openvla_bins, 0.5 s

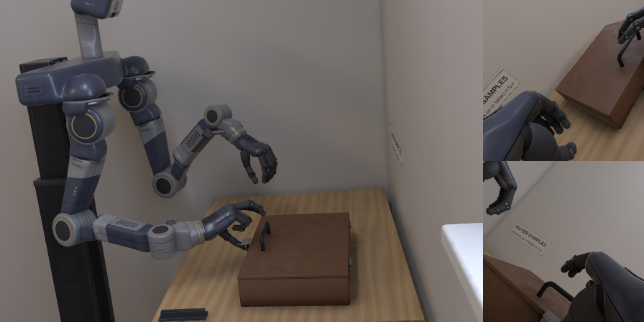R 23 176 1642, 82 40 40, 45 -89 -3, 85, tips 14 -1 125, 24 98 125, 6 98 125, -10 40 66, -21 39 59. L 55 53 1881, 23 96 15, -76 9 64, 20, tips 15 -29 124, 21 -65 125, 4 -64 125, -12 -65 121, -27 -67 109. Base. Camera 696, -10 -96 -25

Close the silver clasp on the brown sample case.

135 126 126 128 128 128 227 129 126 128 128 128 128 128 128 128 128 128 128 128 128 128 128 128 128 128 128 128 55 128 128 128 128 128 128 128 128 128 128 128 128 128 128 128 128 128 128
